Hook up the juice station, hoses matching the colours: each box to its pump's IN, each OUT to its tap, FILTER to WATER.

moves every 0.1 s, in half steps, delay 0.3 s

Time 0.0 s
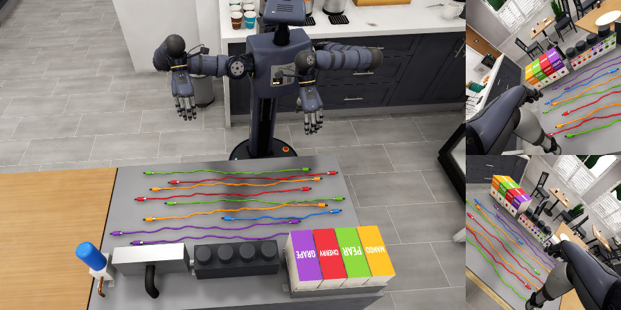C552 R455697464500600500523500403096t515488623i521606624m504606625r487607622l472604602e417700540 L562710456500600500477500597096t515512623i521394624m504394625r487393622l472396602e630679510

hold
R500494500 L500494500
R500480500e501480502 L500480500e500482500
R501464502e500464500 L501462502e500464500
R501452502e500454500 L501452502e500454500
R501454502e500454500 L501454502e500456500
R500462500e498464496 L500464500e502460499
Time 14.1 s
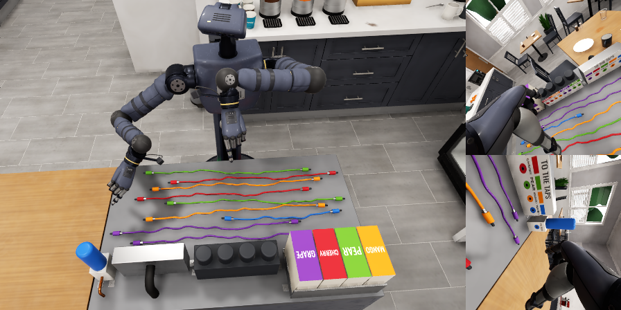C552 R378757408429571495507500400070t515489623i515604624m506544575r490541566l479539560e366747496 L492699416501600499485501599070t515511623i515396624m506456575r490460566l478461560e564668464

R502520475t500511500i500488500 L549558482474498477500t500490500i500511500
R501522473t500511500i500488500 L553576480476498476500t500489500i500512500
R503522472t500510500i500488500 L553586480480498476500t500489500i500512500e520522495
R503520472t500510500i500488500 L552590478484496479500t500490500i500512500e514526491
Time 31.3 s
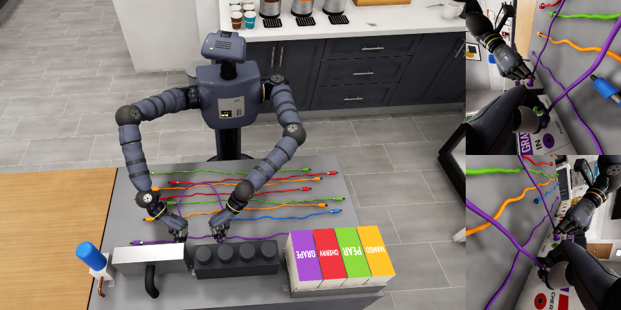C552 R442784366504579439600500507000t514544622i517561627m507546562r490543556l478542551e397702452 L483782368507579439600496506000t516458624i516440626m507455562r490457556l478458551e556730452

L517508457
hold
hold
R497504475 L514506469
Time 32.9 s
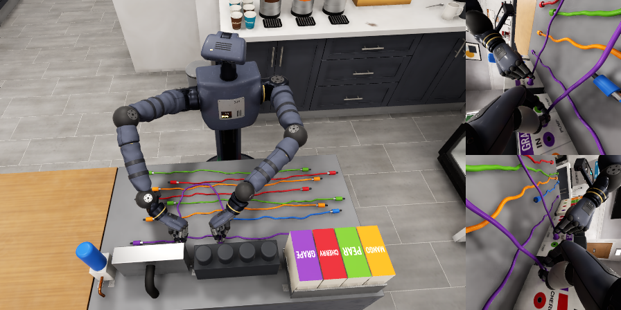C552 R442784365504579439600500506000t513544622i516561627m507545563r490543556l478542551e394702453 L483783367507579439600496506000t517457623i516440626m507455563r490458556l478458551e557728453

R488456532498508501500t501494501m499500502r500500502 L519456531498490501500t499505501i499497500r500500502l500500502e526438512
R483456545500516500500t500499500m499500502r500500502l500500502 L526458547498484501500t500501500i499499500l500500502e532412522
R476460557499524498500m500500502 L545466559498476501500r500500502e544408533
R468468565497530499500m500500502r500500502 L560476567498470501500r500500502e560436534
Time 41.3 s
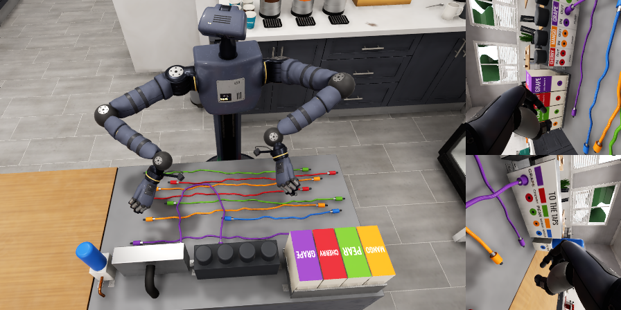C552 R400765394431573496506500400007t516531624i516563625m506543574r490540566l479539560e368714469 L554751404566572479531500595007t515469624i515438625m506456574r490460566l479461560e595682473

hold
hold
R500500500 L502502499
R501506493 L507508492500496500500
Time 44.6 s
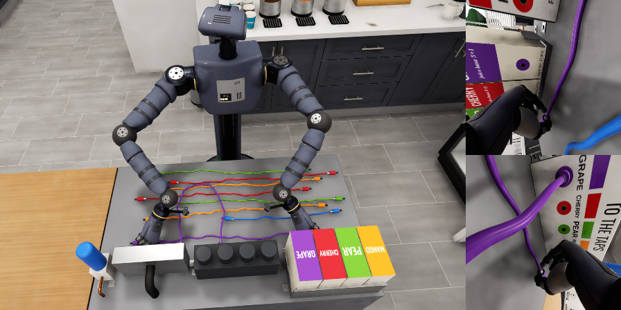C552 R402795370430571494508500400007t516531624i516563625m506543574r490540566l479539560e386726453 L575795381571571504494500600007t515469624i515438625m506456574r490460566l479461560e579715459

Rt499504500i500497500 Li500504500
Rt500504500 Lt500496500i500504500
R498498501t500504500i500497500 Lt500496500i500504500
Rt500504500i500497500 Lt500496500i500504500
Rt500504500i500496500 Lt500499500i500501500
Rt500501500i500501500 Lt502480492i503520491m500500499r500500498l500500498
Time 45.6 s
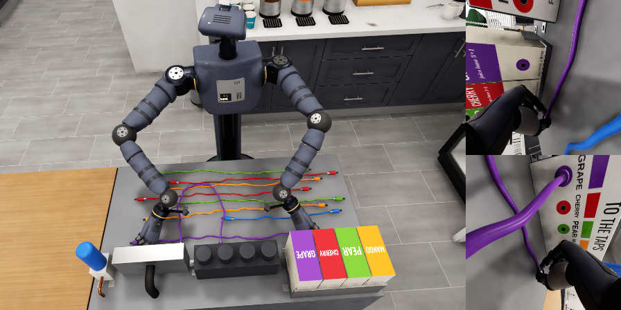C552 R402795371430571494508500400000t515537625i516559626m506543574r490540566l479539560e385726453 L575795381571571504494500600000t515463624i516443625m506456574r490460566l478461559e579715459

Rt507545469i510456468m500500497r500500497l501501497 Lm500500497r500500497
Rt506539476i509460475m500500497r500500497 Lm500500497r500500497l500500498
Rt504532482i507465481m500500497r500500497l500500498 Lt508456467m500500497r500499497l500500498
Rt503525488i505472487m500500497r500500497l500500498
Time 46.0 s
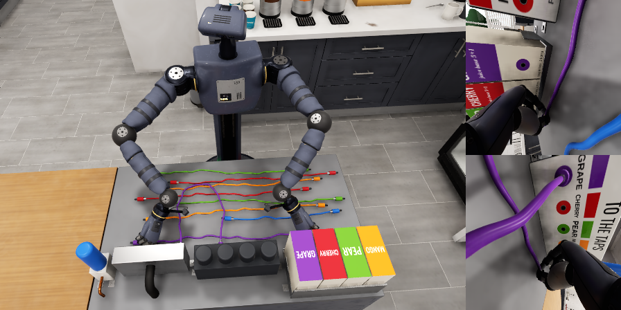C552 R402795371430571494508500400000t516541623i516558625m506544571r490540563l479539557e385726453 L575795381571571504494500600000t515459623i516441625m506456570r490460562l479460556e579715459

R500494500504500500500t503523490i505475489m500500497l500500498 L500494500504500500500m500500497r500499498l500499498
R502488499512498501500m500500497r500501497l500501498 L500486500510500502500
R501480502518498501500 L499476503514500502500m500500497r499499498l500499498
R500476504521500502500i505475489m500501497r499501499l500501498 L500474504518500501500
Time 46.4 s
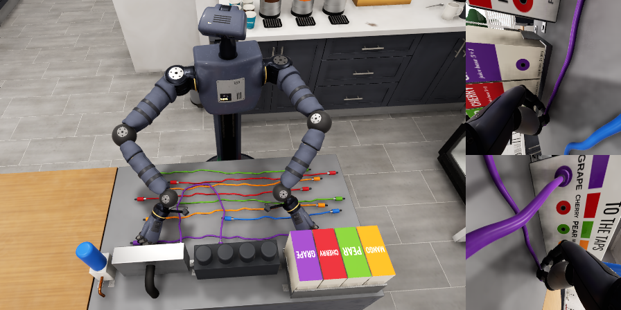C552 R402795371430571494508500400000t516541623i516558625m507544567r491540559l479540554e385726453 L576795381571571504494500600000t515458623i516440625m506456567r490459558l479460553e579715459

R499480503514500502500e507482490 L499482503
Rr499502499l500501499 L500494500504500500500
R500500500502500499500
hold
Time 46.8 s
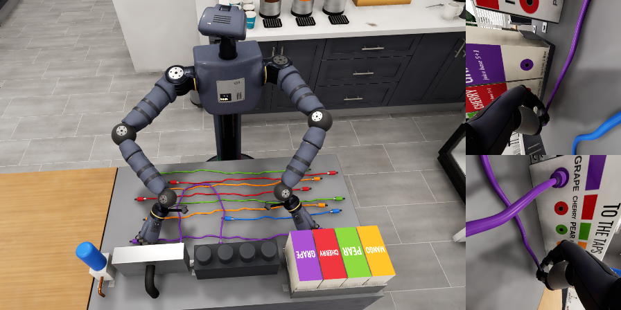C552 R402791371429570502509512401000t515540624i516558625m507544564r490541557l478541552e386723452 L575791382570571511494490599000t515457622i516439625m506456563r490458556l478459551e579713459

hold
R498484510514500502500 L501484511513500500500t508459471i512551465m500499500r500499500
R498470519530500504500t502523490i504477490 L499470522525502502500t507461473i511549468
R498464529537498503500t503525489i505476489 L499466531531504501500t507462475i511548470
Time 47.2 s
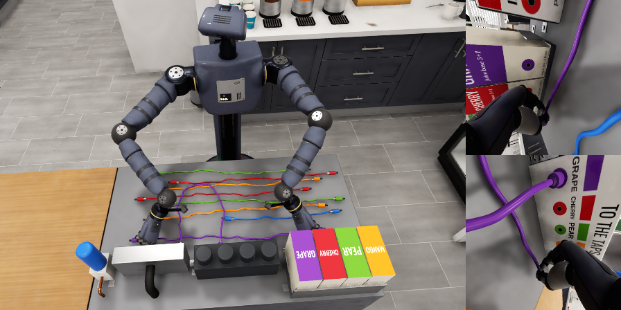C552 R402790371429570504509515401000t515539624i516557625m507545562r490543556l478542551e387722451 L575790382570570512494488599000t515456622i515439625m506456563r490458556l478459551e579712458

R499470540537496503500t502522491i504478491 L500472542534506502500t507463476i511547471
R497474554537494505500t502523490i504477490 L498474554534508502500t506464477i510546472
R496480568537492505500t503528487i505473487 L496478568533510500500e523470511
R494482582535492504500t502524490i504477490 L495482584535510499500e527468516
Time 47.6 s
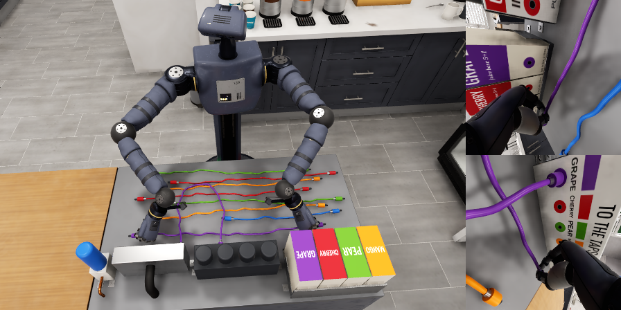C552 R402786375427567515509532406000t516539624i517557625m507545562r490543556l478542551e387719450 L575786386570568522496474596000t515456622i516439625m506455563r490457556l478459551e580709459

R493486594533492505500t503527487i505474487 L495486595534508497500t506465478i510545473e531476519
R494492602531494505500t503531484i505470484 L494490602532506498500e532478521
R495496604527498505500t504535481i506466481 L495494604529504500500
R493496604524500504500t505538478i507463477e470494529 L496498605526500499500
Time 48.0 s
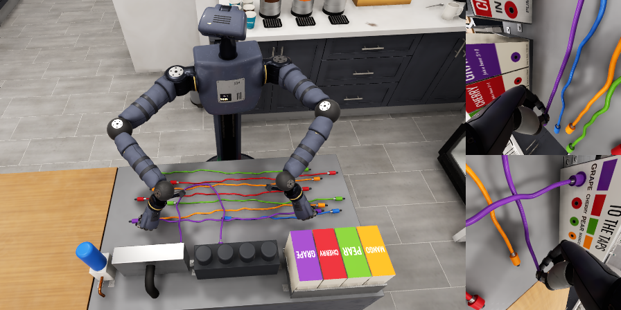C552 R401781390424559528513555418000t516539624i517557625m507545562r490543556l478542551e383716453 L574781400572562533503451587000t515456622i516439625m506455563r490457556l478459551e586703462

R493498604522502505500t506541475i509460474e467492533 L496498605523498498500
R493498604520502504500e468496535 L496498605521498497500
R492500607517502503500e470500536 L494500606521498497500
R492498607515500504500 L494498606519500498500
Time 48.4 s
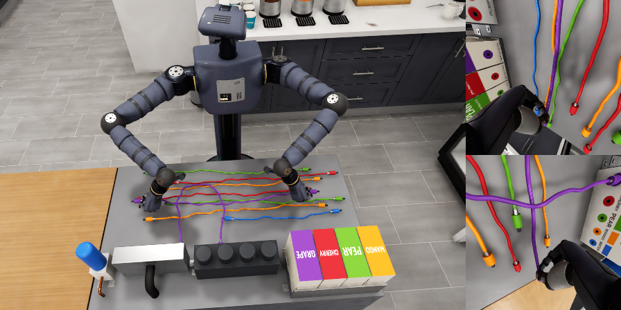C552 R399779412421550536513571431000t516539624i516557625m507545562r490543556l478542551e376714459 L573779422573553542505434575000t515456622i516439625m506455563r490457556l478459551e593699467

R494496606515500504500 L494496606517500499500
R496492605515496504500 L494492606514502498500e519494518
R499486598513490505500 L493486600512508497500
R505482568510480507500 L494482569508520494500
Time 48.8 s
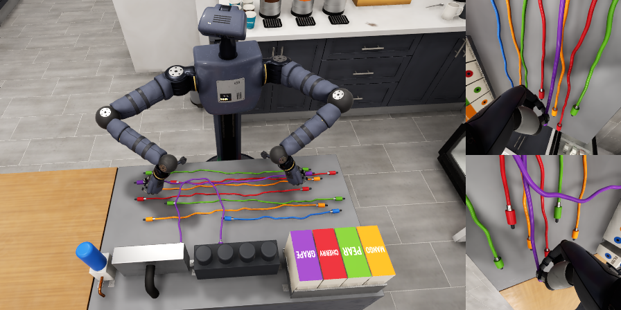C552 R398778434420543542511580441000t515540624i516557625m507545562r490543556l478542551e369713467 L571778445574546549505423564000t515456622i515439625m506455563r490457556l478459551e598698471

R509482533506472508500 L493480532503530492500
R512484503502466508500 L494484501498534490500
R516488488500464509500 L493488485496534491500
R519492478499464507500t505538478i508462477 L494492478495534494500
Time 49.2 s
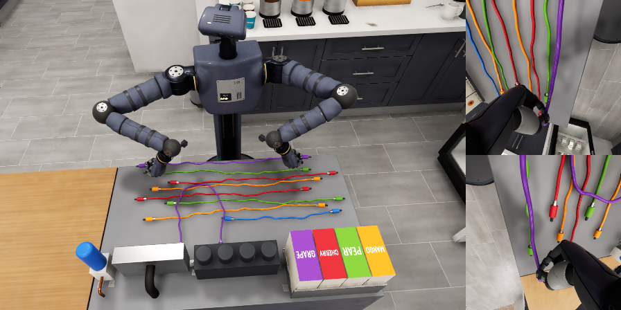C552 R398775453415536538513585449000t515540624i516557625m507545562r490543556l478542551e365713474 L570775465579540547507418557000t515456622i515439625m506455563r490457556l478459551e601696474

R521492473499464507500t504531484i507469483m500501499r500501499 L496492473493536494500
R522492468498464505500t503524489i505476489l500501499e518496476 L497492466493536494500
R525494460497464503500t502520492i504480492e514490478 L497494460493536499500e492482502
R528496452498464501500 L496496449492536502500
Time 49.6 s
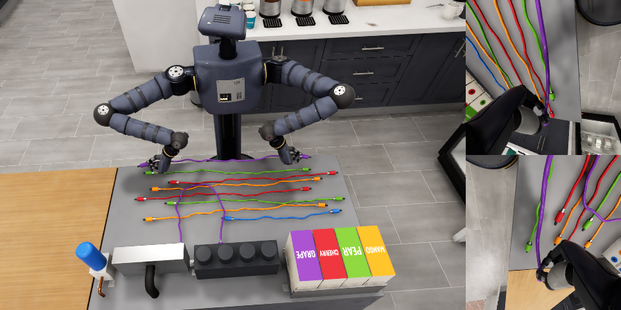C552 R400772451406530515521586454000t515540624i516557625m507545562r490543556l478542551e367714470 L569772462591535524517419556000t515456622i515439625m506455563r490457556l478459551e598694472

R532498446497464499500m500499501l500499501 L496496443491536504500
R539498440497464499500 L496498438490536507500e527508521
R543498436499464498500t504513494i496487493r500500501 L496498434490536507500e539520526
R548500432498464496500t504512493i497488493l501500500 L497500431491536509500e540528530
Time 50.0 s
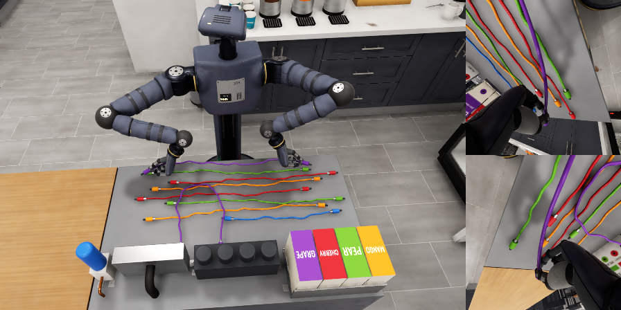C552 R406771441405527489530586459000t516541624i525557626m507546561r490543555l478543550e370713465 L569771452594534497530422554000t515456622i515439625m506455563r490457556l478459551e597690472

R549502433496466495500t503489505i495508504m499499512r500497511l502497509 L497500431490534511500e537524532
R532502459497478497500t507490506i499507505 L497500455493522508500e523514520
R511500486i499506504 L500500485
Rt508503500i501495498m500500502r500500501l500500501
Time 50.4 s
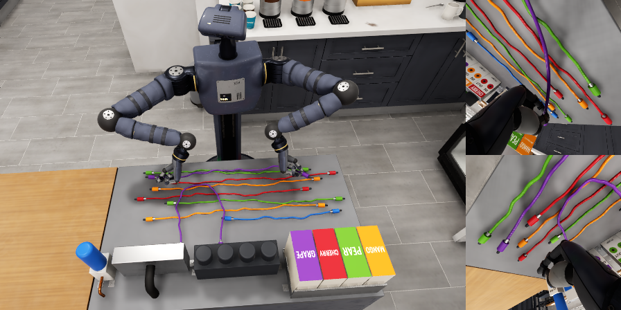C552 R415770427411528464541585467000t508553618i518545621m507545562r490543556l478542551e375711460 L567770437588538470548427549000t515456622i515439625m506455563r490457556l478459551e603693477

R498500501t509517492i503481489m500500498r500500498l500500499
Rt508511494i502488493 L500500500
Rt506493501i500506501m501500500r501500500
Rt505476504i498524505m500500501r500500502l500500501
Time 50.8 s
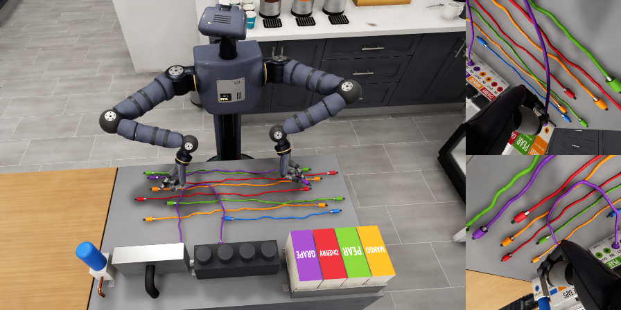C552 R420771421415529455545584470000t508549622i518547624m506544574r490540566l479539559e376711458 L567770431583539461555430547000t515456622i515439625m506455563r490457556l478459551e606695479

Rt505473504i498527505m500500502
Ri499524505
Ri499509501
Rt501497501
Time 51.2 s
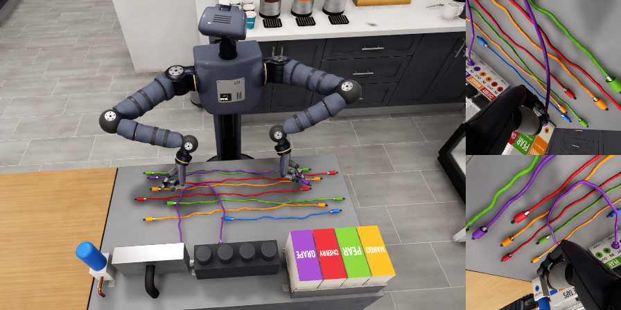C552 R420771421415529455545584470000t508548620i519546622m506544573r490540565l479539559e376711459 L567771431583539461555431547000t515456622i515439625m506455563r490457556l478459551e606695479

hold
hold
Rt501500500i499500499
hold
